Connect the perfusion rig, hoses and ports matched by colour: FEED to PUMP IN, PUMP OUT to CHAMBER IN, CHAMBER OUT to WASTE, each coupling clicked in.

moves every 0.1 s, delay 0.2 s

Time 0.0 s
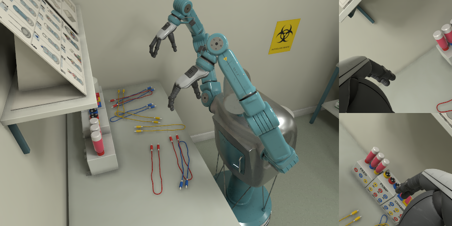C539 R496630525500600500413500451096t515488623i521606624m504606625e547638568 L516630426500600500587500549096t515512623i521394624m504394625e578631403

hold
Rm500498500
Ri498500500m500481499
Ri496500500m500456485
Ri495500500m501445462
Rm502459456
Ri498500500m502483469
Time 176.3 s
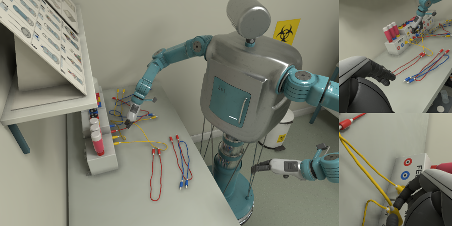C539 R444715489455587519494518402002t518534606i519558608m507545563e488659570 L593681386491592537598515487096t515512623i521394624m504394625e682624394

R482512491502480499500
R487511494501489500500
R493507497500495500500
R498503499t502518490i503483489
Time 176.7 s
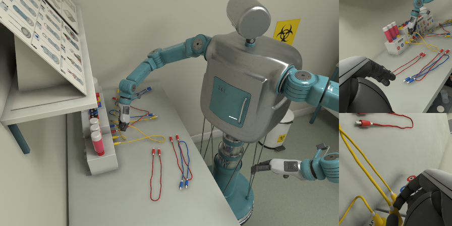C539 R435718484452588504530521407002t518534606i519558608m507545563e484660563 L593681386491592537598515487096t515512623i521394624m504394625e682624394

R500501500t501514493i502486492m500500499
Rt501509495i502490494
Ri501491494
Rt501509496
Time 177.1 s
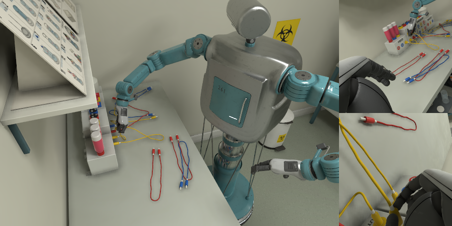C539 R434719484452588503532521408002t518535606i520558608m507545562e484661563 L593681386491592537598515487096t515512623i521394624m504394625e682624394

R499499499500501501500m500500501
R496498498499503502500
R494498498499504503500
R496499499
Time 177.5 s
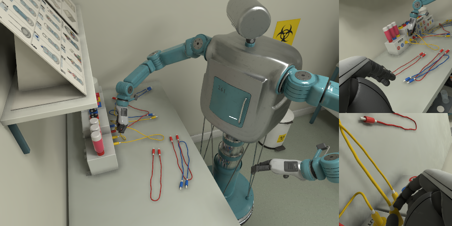C539 R433719483451587504531521407002t518534606i518558608m507545562e484661563 L593681386491592537598515487096t515512623i521394624m504394625e682624394

R498500499
hold
hold
hold
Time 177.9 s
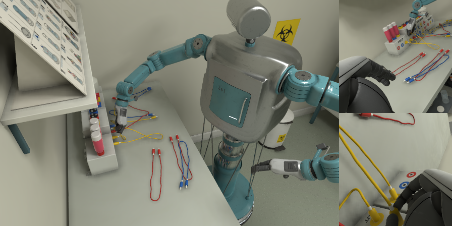C539 R432718483449586504527521406002t518534606i518558608m507545563e484661562 L593681386491592537598515487096t515512623i521394624m504394625e682624394

R499500500502497496500
R499501500503494492500
R500501499502495493500
hold
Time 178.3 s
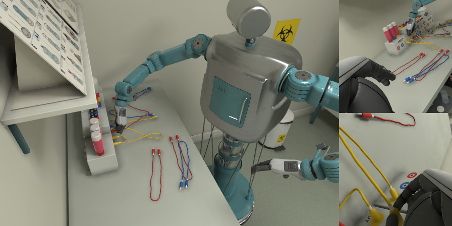C539 R432718483452588505531522407002t518534606i518558608m507545563e484661561 L593681386491592537598515487096t515512623i521394624m504394625e682624394

hold
hold
hold
R500500500501499499500
R500500501501497498500
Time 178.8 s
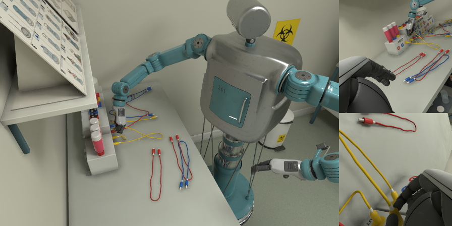C539 R432719483456590504535521409002t518534606i518558608m507545563e483661559 L593681386491592537598515487096t515512623i521394624m504394625e682624394

R500500500500498498500
R500500500
hold
hold
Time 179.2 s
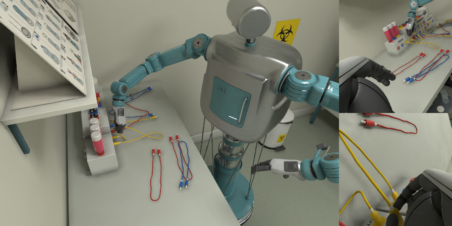C539 R432719483458591504537521410002t518534606i518558608m507545563e482661558 L593681386491592537598515487096t515512623i521394624m504394625e682624394

R500500500501499499500
R499500500
R497500499
R496500499
R495500499
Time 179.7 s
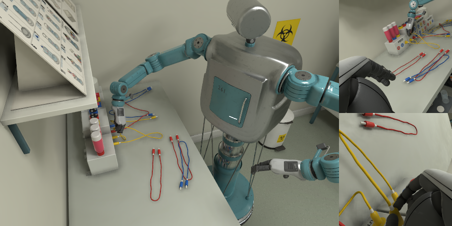C539 R432719483459591504538521410002t518534606i518558608m507545563e482661557 L593681386491592537598515487096t515512623i521394624m504394625e682624394

R495500498
R496499498t500510495i502490494
Rt500512494i502488493
R497499500t500514493i503487492
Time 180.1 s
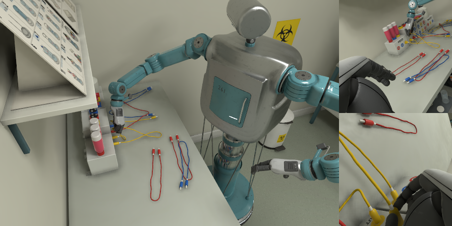C539 R430719482459591504538521410002t519534606i518558608m507545563e481661556 L593681386491592537598515487096t515512623i521394624m504394625e682624394

Rt500516492i503485491
Rt501517490i504483489
Rt501520488i504481487
R496499500499499500500t502527481i506475480
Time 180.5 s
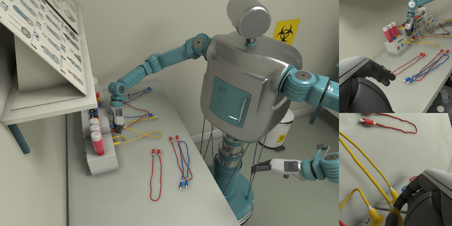C539 R430719482459591504538521410002t519535606i518558608m507545563e481661556 L593681386491592537598515487096t515512623i521394624m504394625e682624394

R493499500t502528479i506474478
R491498499500499501500t502528479i506473478
R489497498
R488497498
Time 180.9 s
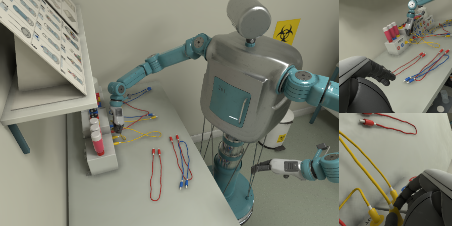C539 R429719482459591503540521411001t520535607i519558608m507545563e481661555 L593681386491592537598515487096t515512623i521394624m504394625e682624394

R487497498
R486496498
R485496498
R486496497
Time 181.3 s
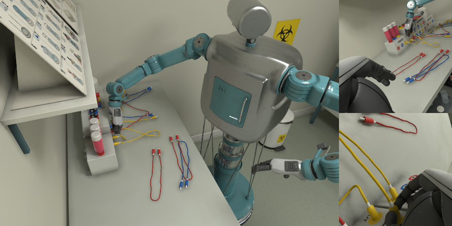C539 R428719481460591503541521411000t522537606i519559608m507545563e481661553 L594681386491592537598515487096t515512623i521394624m504394625e682624394

hold
R492496499
R497498500
R500499501
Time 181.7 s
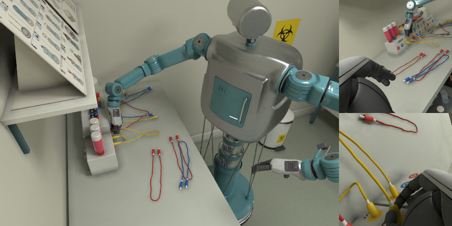C539 R427719481459591504541522411000t522537605i519559608m507545563e480662552 L594681386491592537598515487096t515512623i521394624m504394625e682624394

R502499501
hold
R501499500
hold
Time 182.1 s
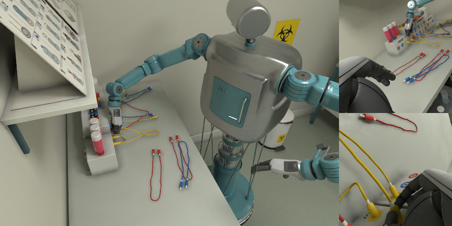C539 R428719482458591503540521411000t521537606i518559608m507545563e481661554 L593681386491592537598515487096t515512623i521394624m504394625e682624394

hold
R499499500t501519488i504480487
R498499499t500505498i501494498
Rt500499500i500501500
R499499500t500499500
R503497502t500499499i500502499
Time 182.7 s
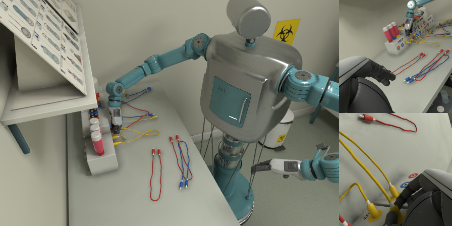C539 R428719481459591503540521411001t521536606i518559609m507545563e481661553 L593681386491592537598515487096t515512623i521394624m504394625e682624394

R509493504500501500500t500498499i500502499
R517487507499507500500t498494500i499505499m500499503
R524485509498514500500m500499507
R532489511497524502500t497496501m500498507
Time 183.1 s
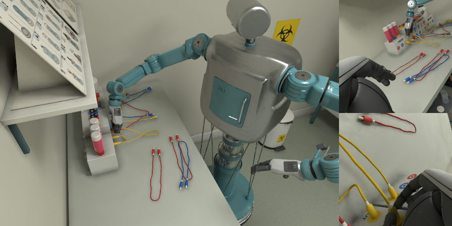C539 R430717482458591504538521410004t521534605i518562608m507545563e482660558 L593681386491592537598515487096t515512623i521394624m504394625e682624394

R540496513497532502500i500501500m500499507
R549504515496537503500i500499500m500500505e522506529
R553509517495539504500i500499500e527520521
R553510517496540505500e529530512
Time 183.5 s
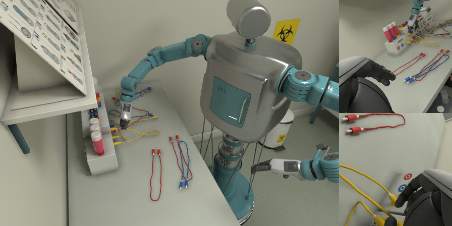C539 R444713488459590516502518402010t518529606i517566608m507543571e488658572 L593681386491592537598515487096t515512623i521394624m504394625e682624394

R549509516497538505500m500500501e529535501
R538507513498530504500
R526505509499521503500
R514503505500511502500
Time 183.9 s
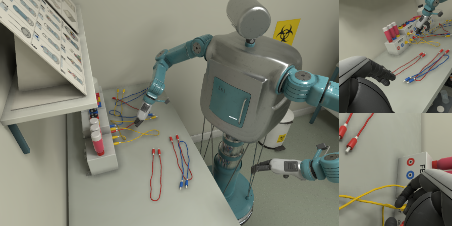C539 R466717496466589531450511414010t518529607i517565608m507543574e499670574 L593681386491592537598515487096t515512623i521394624m504394625e682624394

hold
hold
hold
hold
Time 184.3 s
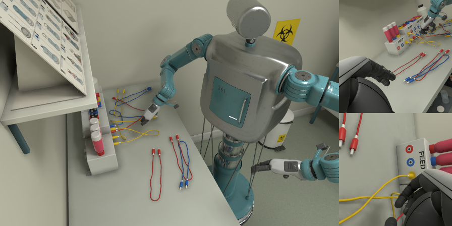C539 R471718498469588535438509422010t518529607i517565608m507543574e502674573 L593681386491592537598515487096t515512623i521394624m504394625e682624394

hold
B503506500
B508518500
B513532501
B518544502
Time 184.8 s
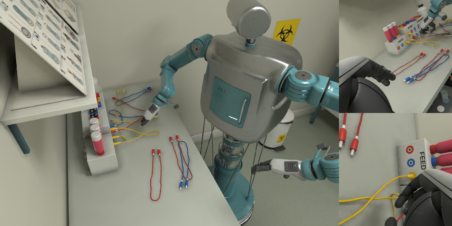C539 R472718495469589535438509422010t518529607i517565608m507543574e503674570 L594680384491593537598515487096t515512623i521394624m504394625e683624391

B521551502
B523553501
B522552501
B519546501
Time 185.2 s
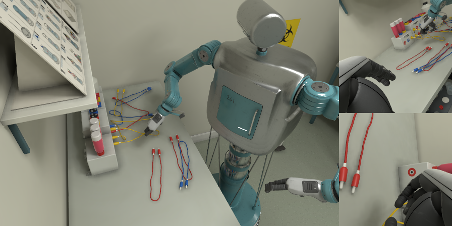C539 R479718473469588535439509421010t518529607i517565608m507543574e510674548 L602681361491592537598515487096t515512623i521394624m504394625e691624370

B515536501
B510524501
B504510500
hold
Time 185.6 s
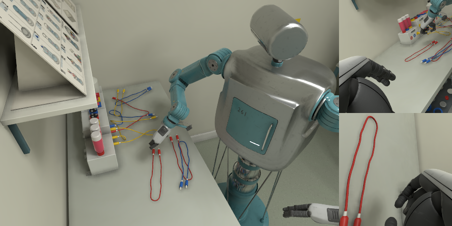C539 R486718455468588535439510421010t518529607i517565608m507543574e516674531 L609681344491592537598515488096t515512623i521394624m504394625e697624353

hold
hold
hold
hold
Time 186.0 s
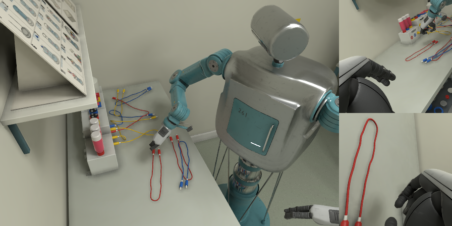C539 R485718456469588535439509421010t518529607i517565608m507543574e516674531 L608680345491593537598515487096t515512623i521394624m504394625e697624353

hold
hold
hold
R497501503500506501500t500498500i500502500
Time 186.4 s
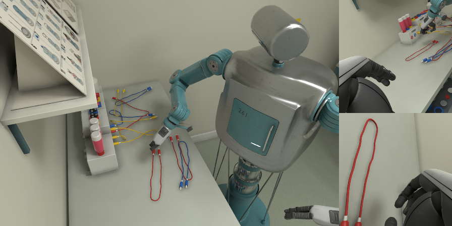C539 R485718455469588535439509421010t518529607i517565608m507543574e516674531 L608681345491592537598515487096t515512623i521394624m504394625e697624353

R492503507500513502500t499492502i499508500
R486507513500523503500t498487502i499513500
R481510517500531504500t496484508i498516508
R479513519501537505500t497485512i498517516
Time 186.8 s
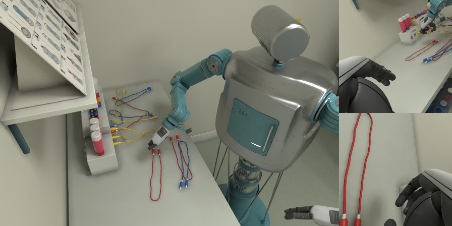C539 R482719458473588540426508434021t517522608i517572608m507543574e518677528 L609681344491592537598515487096t515512623i521394624m504394625e697624353

R480516519502539506500t499489513
R484520517502535505500
R489522514502529504500t501498503
R495519509502519503500t501499501
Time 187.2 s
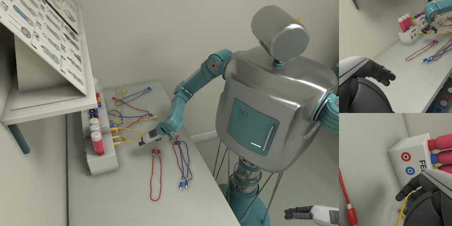C539 R475726466492586551402503480046t515506622i515590624m507543574e522686518 L608681344491592537598515487096t515512623i521394624m504394625e697624353

R499513505501510502500t500499500
R500507502
hold
hold
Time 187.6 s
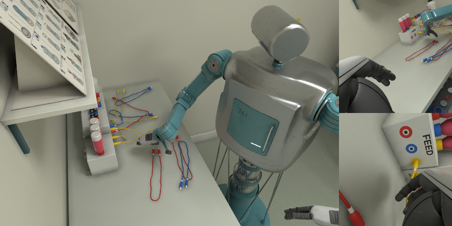C539 R474732469500585553400500499047t515505623i515590624m507543574e525689513 L609681344491592537598515487096t515512623i521394624m504394625e697624353

R500500500
hold
R500504498
R500510493
R500514489e499503489
R500515488
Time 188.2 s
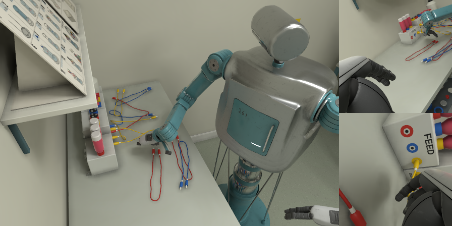C539 R474733469499585553400500499047t515505623i515590624m507543574e525690512 L608681344491592537598515487096t515512623i521394624m504394625e697624353

R500512490
R501509493
R500505496
hold
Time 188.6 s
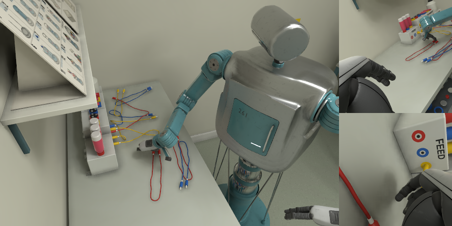C539 R474739464499585553400500499047t515505623i515590624m507543574e525691507 L608681344491592537598515487096t515512623i521394624m504394625e697624353

hold
hold
Ri500499499
R500502501500499500500t500503495i500493491
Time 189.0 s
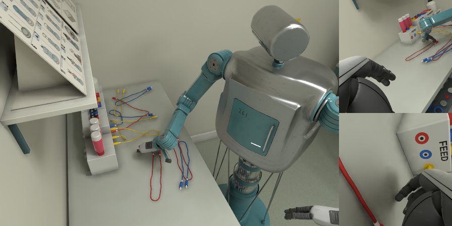C539 R474740464499585553400500499047t515505623i515590624m507543574e525691507 L608681344491592537598515487096t515512623i521394624m504394625e697624353

R499504502500498500500t501509488i501488484
R498506503500497500500t501511485i502490486
R498505503500497500500t501511488i502491492
R499505503500496500500t501510494i500498498
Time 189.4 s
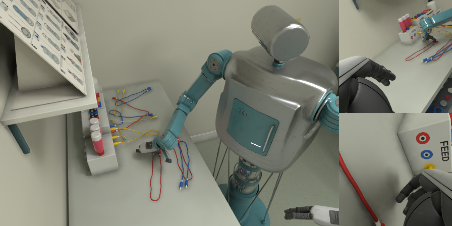C539 R474741464498585553400500497035t516511615i515578612m507543574e525691508 L608681344491592537598515487096t515512623i521394624m504394625e697624353

R499504502500496500500i500495500
R498504502500497500500
R498504502500497500500t500501500
R498503502500497500500
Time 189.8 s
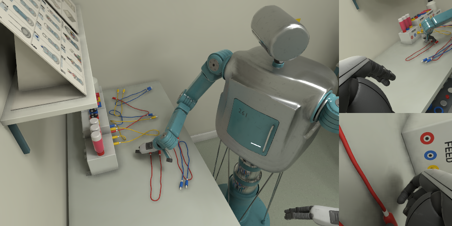C539 R473743465496585553400500492021t517522607i517572608m507543574e525690510 L609681344491592537598515487096t515512623i521394624m504394625e697624353

R499501501500497500500t499497500
R499501500t500503499i501495499m500500499
Rt501508498i502490497m500500497
Rt501511497i502489496
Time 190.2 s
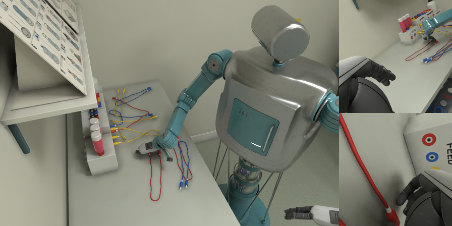C539 R472743466493585553401500487020t516522606i517570607m507543574e525690512 L609681344491592537598515487096t515512623i521394624m504394625e697624353

Rt500498501i499505502m500500501
R500500500i498509503
hold
R500501500500499500500t501500500i500499501
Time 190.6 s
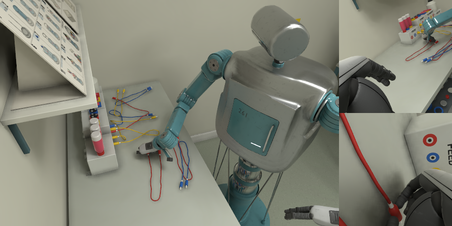C539 R472744466493585553401500487011t517528605i518564606m507543573e525690511 L609681344491592537598515487096t515512623i521394624m504394625e697624353

R501501498500496500500t501504500i500496501
R503501496500493500500
R504501496500492499500t501504500i501495500
R503501496500492499500t500503500i500495500
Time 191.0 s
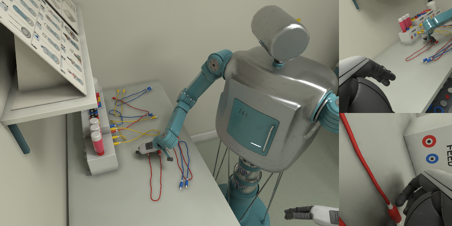C539 R472743465492585552401500485014t517526606i517567607m507543574e525690512 L609681344491592537598515487096t515512623i521394624m504394625e697624353

Ri500495500
R501501499500498500500t500502500i500496500
Rt500503500i500496500
Rt500503500i500496500
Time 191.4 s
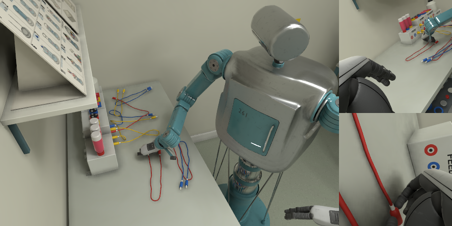C539 R473743464487585551403500476006t517531606i518561607m507543574e525689514 L609681344491592537598515487096t515512623i521394624m504394625e697624353

Rt500504500i500496500
Rt501502499i501497499
R501497500t501506496i501494496m500500497
R501491500t502510494i502490494
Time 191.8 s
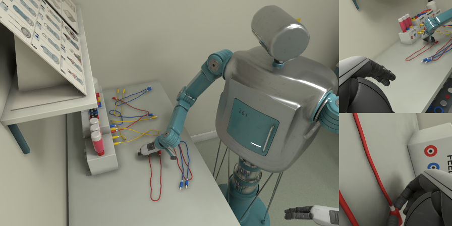C539 R473743463487585551403500475003t517533607i518558608m507543574e525689514 L609681344491592537598515487096t515512623i521394624m504394625e697624353

R500483500t501508496i502492496m500500497
R500480501t500504498i501495497m500500497
R499486500t500502498i501496498m500500497
Rm500500497
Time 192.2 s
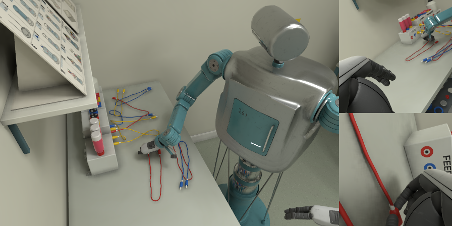C539 R473738463487585551403500475002t518534606i519558607m507543570e524688515 L608681344491592537598515487096t515512623i521394624m504394625e697624353

Ri500496498m500500497
Rt500502499m500500497
hold
Rm500501497
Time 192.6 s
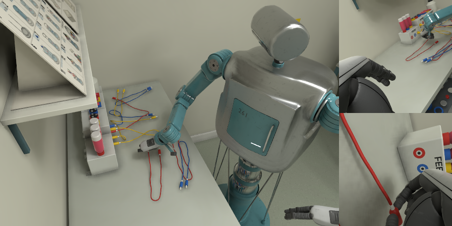C539 R473736463487585551403500475002t518534606i519558607m507543567e524688515 L608681344491592537598515487096t515512623i521394624m504394625e697624353

R499499500500498500500t500504498i501494497m500501498
R497496499500493499500t500506497i502493496
R494492497500484498500t500507497i502491496m500501499e489487515
R490488495500475496500t500508496e483477524
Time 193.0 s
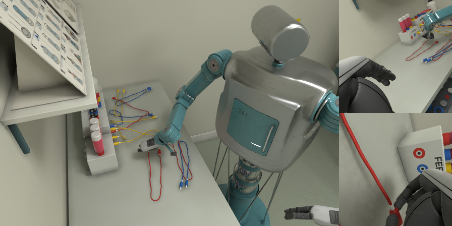C539 R473736463486585551404500473003t518534606i518558607m507544563e523687516 L608681344491592537598515487096t515512623i521394624m504394625e697624353

R487484493500468495500i501491495e479469528
R485482491501463494500t501510495i502489494
R485483490501461494500t501512494i502487492
R483484490502461495500t501514493i501486491
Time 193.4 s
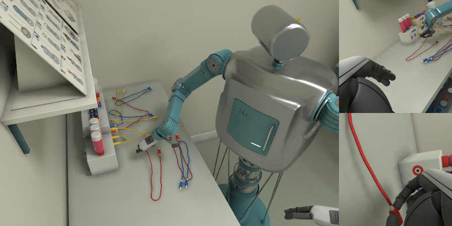C539 R468730461472586543421505439003t518534606i519558608m507545563e515675527 L608681344491592537598515487096t515512623i521394624m504394625e697624353

R481488489502461495500t502516492i500484490
R480493488503461495500t503518490i502482488
R478498488504461496500i502482486
R477503489504463497500t503519489i503482486
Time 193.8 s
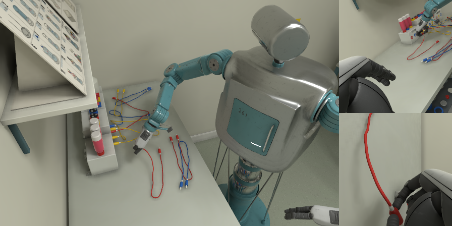C539 R460725455458587527467513407002t517534606i520557608m507545563e505660532 L609681344491592537598515487096t515512623i521394624m504394625e697624353

R477507490504466497500
R478512491503472498500
R481514491502479499500
R487512494501488500500
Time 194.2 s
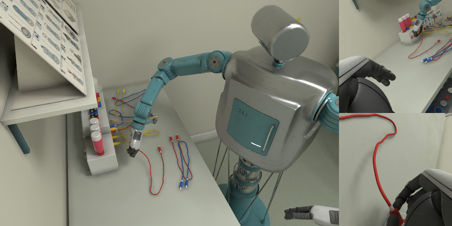C539 R451726450453588510517520403002t517534606i519558608m507545563e499656526 L608681344491592537598515487096t515512623i521394624m504394625e697624353

R493508496500494500500
Rt503516491i503484489
Rt503512494i502487492m500500499
R500500500t502508496i501491494
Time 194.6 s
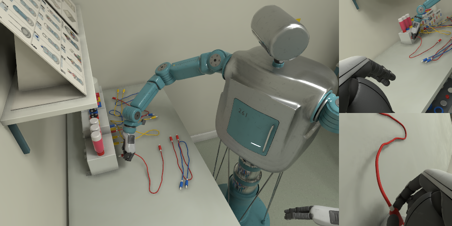C539 R446731447452588503532520407002t517534606i519558608m507545563e498659522 L608681344491592537598515487096t515512623i521394624m504394625e697624353

Ri500491494
hold
hold
hold
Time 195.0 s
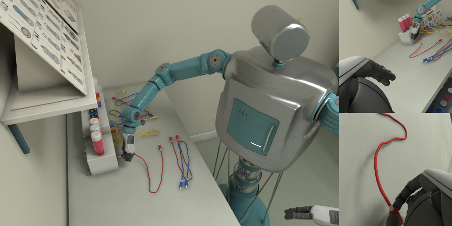C539 R446731447452588503532520407003t518534606i518557608m507545562e498659522 L608681344491592537598515487096t515512623i521394624m504394625e697624353

hold
R499500500501498498500
R499500499502496495500
R498500498502496494500
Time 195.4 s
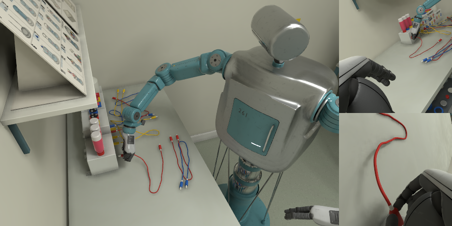C539 R446731447452588503532520408003t518534606i518557608m507545562e498659522 L608681344491592537598515487096t515512623i521394624m504394625e697624353

R499500498502496494500
hold
R500500500
hold
